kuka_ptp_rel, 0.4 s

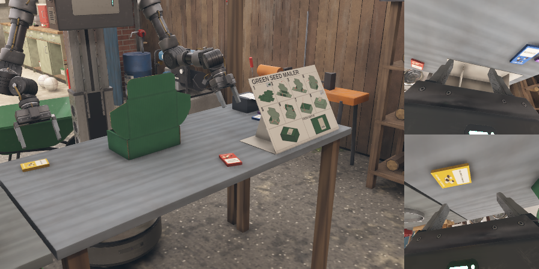R joints 5 22 7 92 -47 -54 44, 539 -385 94, 56 5 -83, -5 100 3, 110. L joints 17 14 8 84 -26 -71 29, 609 398 119, 48 11 -87, -18 98 3, 81. Torso joints 928. Base. Camera 1937 -593 574, -79 50 -34, 54 84 -2

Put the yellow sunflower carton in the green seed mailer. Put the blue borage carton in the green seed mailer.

R: PTP_REL {A1 -1.83, A2 1.04, A3 -0.12, A4 -2.22, A5 6.99, A6 3.77, A7 -3.61}
L: PTP_REL {A1 1.54, A2 6.23, A3 8.41, A4 -14.11, A5 -3.30, A6 13.36, A7 -4.86}
